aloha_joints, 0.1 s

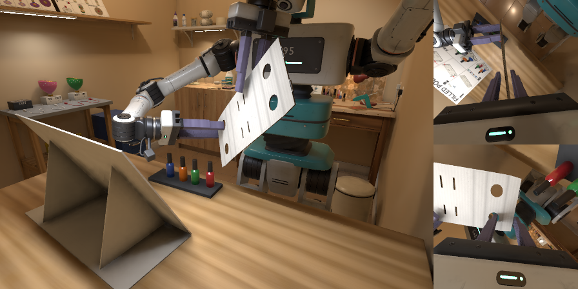R joints 47 50 -59 87 146 -102 41, 299 -144 186, -69 72 -11, -48 -57 -67, 47. L joints 120 14 -87 99 115 -89 134, 370 -26 326, 10 -11 -99, -72 68 -15, 28. Torso joints 365. Camera 934 194 413, -83 -44 -35, -47 88 0
[2.098, 0.251, -1.515, 1.736, 2.015, -1.547, 2.332, 0.22, 0.824, 0.872, -1.035, 1.525, 2.555, -1.778, 0.714, 0.37, 0.365]

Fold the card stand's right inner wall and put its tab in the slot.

[2.099, 0.251, -1.514, 1.736, 2.015, -1.547, 2.332, 0.00, 0.824, 0.872, -1.035, 1.525, 2.556, -1.778, 0.713, 0.33, 0.365]
